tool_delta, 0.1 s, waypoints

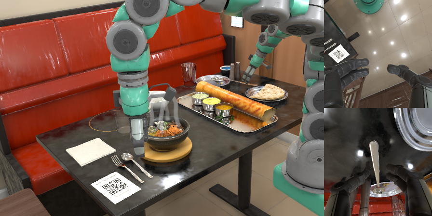R 420 669 1823, -40 90 16, -47 -5 -88, 36, tips 0 -27 145, 12 26 146, -12 26 146. L -72 380 653, 0 100 0, 8 0 -100, 36, tips 0 27 129, 12 -26 131, -12 -26 130. Camera 711, -3 41 91, 100 7 0

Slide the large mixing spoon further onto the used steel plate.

R502495514501499499493t500501500i500499500m500499500 L500500500500500500501i500500500m500500500
